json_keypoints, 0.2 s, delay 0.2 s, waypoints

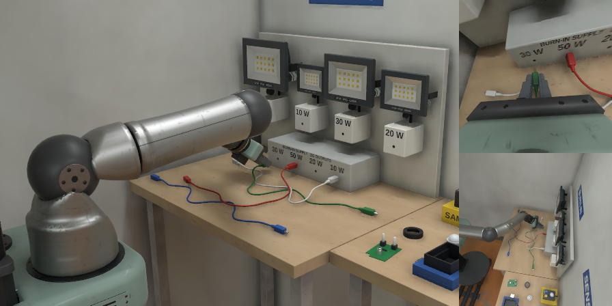R 748 322 35, 77 10 -63, 1 -99 -15, 13. Base. Camera -291 -888 573, 57 76 -30, 79 -61 -4
{"arm": {"points": [655.6, 309.9, 111.0, 747.5, 338.6, 37.5, 747.8, 306.1, 32.5]}, "base": [0.0, 0.0, 0.000]}

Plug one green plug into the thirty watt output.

{"arm": {"points": [685.7, 309.9, 116.2, 777.7, 332.3, 41.7, 777.8, 312.5, 38.6]}, "base": [0.0, 0.1, 0.000]}
